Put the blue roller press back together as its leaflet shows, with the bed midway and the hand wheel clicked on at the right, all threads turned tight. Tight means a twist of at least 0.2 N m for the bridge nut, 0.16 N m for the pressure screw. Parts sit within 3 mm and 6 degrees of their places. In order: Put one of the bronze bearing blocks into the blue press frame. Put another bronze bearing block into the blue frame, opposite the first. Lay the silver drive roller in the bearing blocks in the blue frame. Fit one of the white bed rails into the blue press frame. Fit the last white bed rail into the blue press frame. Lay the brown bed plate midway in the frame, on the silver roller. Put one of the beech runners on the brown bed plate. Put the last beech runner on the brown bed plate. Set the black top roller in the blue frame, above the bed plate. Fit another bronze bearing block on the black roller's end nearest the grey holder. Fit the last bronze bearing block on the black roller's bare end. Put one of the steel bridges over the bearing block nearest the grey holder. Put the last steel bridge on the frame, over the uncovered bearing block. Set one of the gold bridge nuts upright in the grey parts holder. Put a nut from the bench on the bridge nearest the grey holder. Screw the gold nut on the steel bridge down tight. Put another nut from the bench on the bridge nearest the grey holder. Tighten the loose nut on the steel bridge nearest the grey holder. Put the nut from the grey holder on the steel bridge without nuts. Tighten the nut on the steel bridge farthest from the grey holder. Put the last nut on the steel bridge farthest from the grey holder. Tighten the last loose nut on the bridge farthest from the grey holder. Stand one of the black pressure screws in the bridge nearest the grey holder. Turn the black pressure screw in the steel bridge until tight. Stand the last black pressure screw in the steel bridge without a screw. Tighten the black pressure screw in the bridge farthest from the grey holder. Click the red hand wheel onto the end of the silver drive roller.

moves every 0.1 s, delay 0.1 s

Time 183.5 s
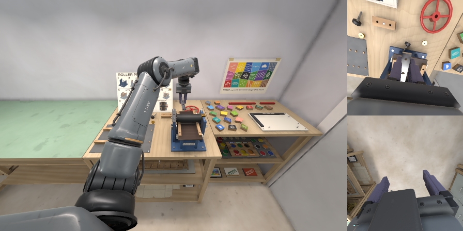C536 R574589152500600500512500401094e510515113 L520604424500600500600500503021e484531352 E583536

L538484467499501500500
L536484466500501500500
L533486465500501500500
L531488466
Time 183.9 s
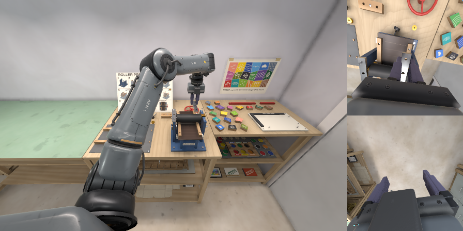C536 R574589152500600500512500401094e510515113 L534598411499600501600500502021e488526348 E583536

L525492473499501500500
L518498480
L509507489
L503511496
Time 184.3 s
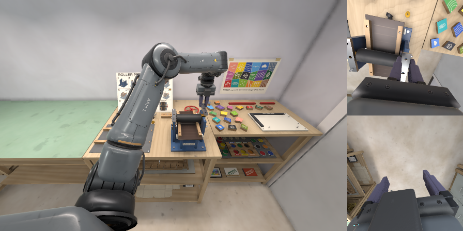C536 R574589152500600500512500401094e510515113 L544597400499600500600501501021e490523344 E583536

L500508499
L500502501500500499500
L500500501
hold
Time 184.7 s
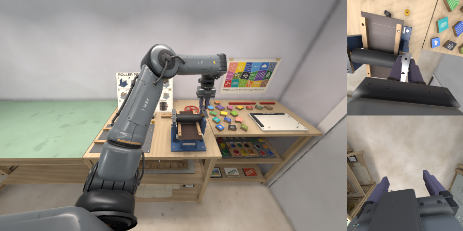C536 R574589152500600500512500401094e510515113 L544599400500600500600500501021e489524345 E583536

hold
L500503500
L499506501
L499507501
L500505500
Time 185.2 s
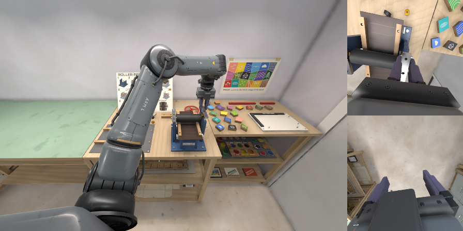C536 R574589152500600500512500401094e510515113 L544601400500600500600500501021e488524346 E583536

hold
hold
hold
L500504500
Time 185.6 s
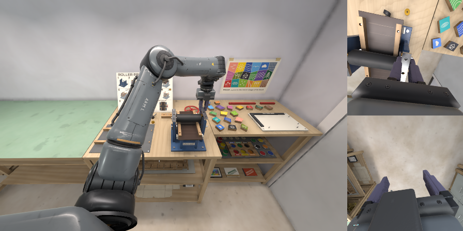C536 R574589152500600500512500401094e510515113 L544602400500600500600500501021e488525346 E583536

L500509500
L500511500
L500510500500500500511
L500506500
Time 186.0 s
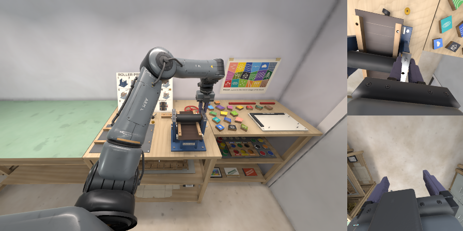C536 R574589152500600500512500401094e510515113 L544606400500600500600500501021e487526348 E583536

hold
hold
hold
hold
L500488500
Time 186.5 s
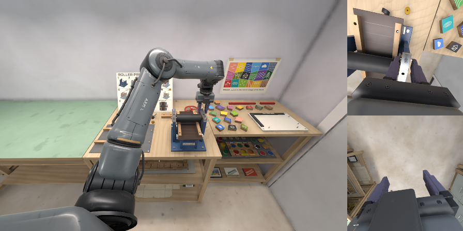C536 R574589152500600500512500401094e510515113 L544607400500600500600500501032e487527348 E583536

L500478500
L498477502
L492483505
L482492511500498501500
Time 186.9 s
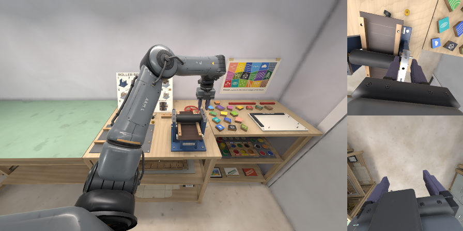C536 R574589152500600500512500401094e510515112 L544600400500600500600500501032e488524345 E583536

L472500517500495501500
L462508522500491500500
L457512525500487500500
L455515525500485500500
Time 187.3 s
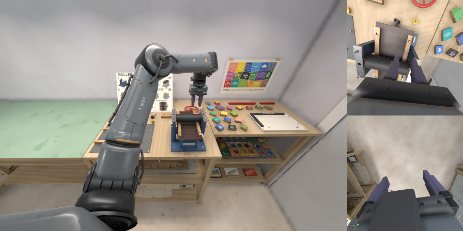C536 R574589152500600500512500401094e510515112 L532599408500600500600500509032e482524348 E583536

L455516525500485500510
L455517524500485500500
L455517523500485500500e478510509
L455519521500485501500
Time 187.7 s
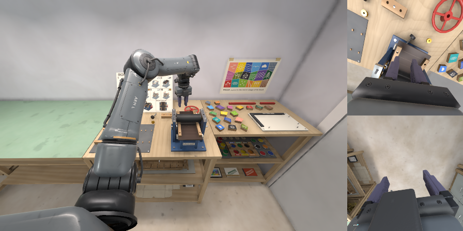C536 R574589152500600500512500401094e510515112 L512606419500600500595500531032e471529354 E583536

L454520519501485501500
L454521518501484500500
L454523516500484500500
L455525513500485501500
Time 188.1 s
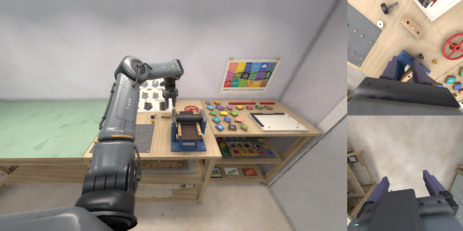C536 R574589152500600500512500401094e510515112 L492615428500600500585500553042e460535358 E583536

L455526510500485501500
L456529505500485500500
L458531500501486500500
L465534494501489500500
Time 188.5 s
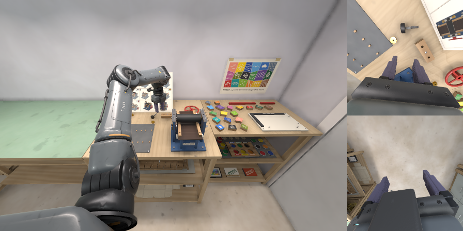C536 R574589152500600500512500401094e510515112 L472626432500600499570500571042e449543361 E583536

L473535490500492500500
L485529493
L494520497
L499510499
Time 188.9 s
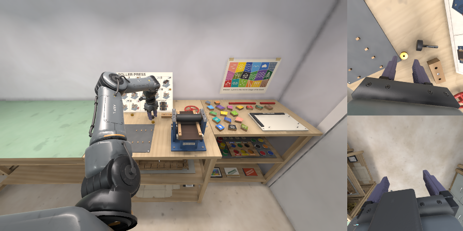C536 R574589152500600500512500401094e510515113 L460641429500600500561500579042e438548360 E583536

L500503500
hold
hold
hold
L500506500500499500500
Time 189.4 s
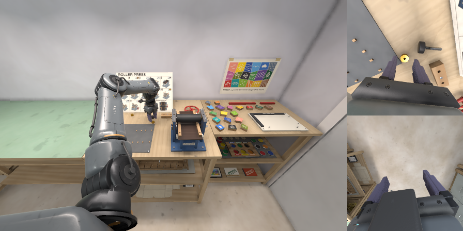C536 R574589152500600500512500401094e510515113 L460644429500600500561500579042e437549360 E583536

L499513500
L499516500
L499514500
L500509500
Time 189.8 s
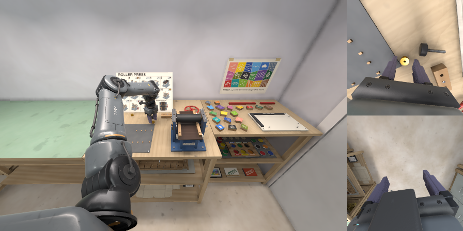C536 R574589152500600500512500401094e510515113 L459648429500600500560500580042e437552361 E583536

hold
hold
L500499500500500500460
L500500500500500500460
L500500500500500500460
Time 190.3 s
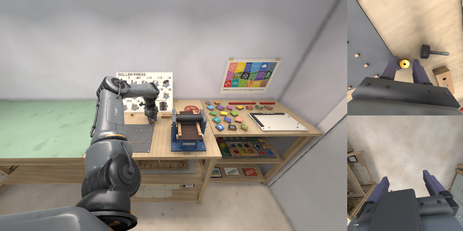C536 R574589152500600500512500401094e510515113 L459650429500600500560500580042e437553362 E583536

L500500500500500500460
hold
hold
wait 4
L500490500
